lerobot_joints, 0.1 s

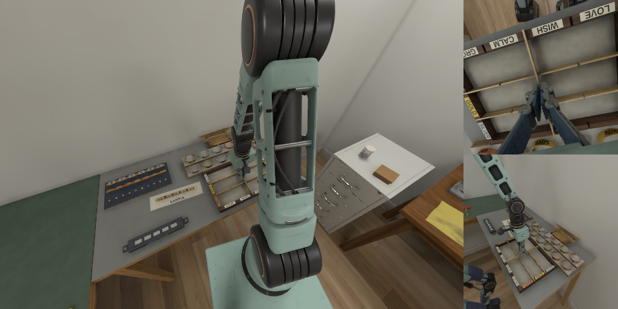R joints 3 26 -2 131 -6 22 -10, 389 -46 46, 2 -6 -100, -18 98 -6, 2. Torso joints 399. Camera -4 114 683, 64 -17 -75, -26 -96 0
{"j1.pos": 2.9, "j2.pos": 25.6, "j3.pos": -2.1, "j4.pos": 131.2, "j5.pos": -6.3, "j6.pos": 22.1, "j7.pos": -9.5, "grip.pos": 1, "t1.pos": 398.9}

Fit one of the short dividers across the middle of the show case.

{"j1.pos": 2.7, "j2.pos": 26.2, "j3.pos": -2.3, "j4.pos": 131.1, "j5.pos": -6.1, "j6.pos": 21.7, "j7.pos": -8.8, "grip.pos": 0, "t1.pos": 398.9}
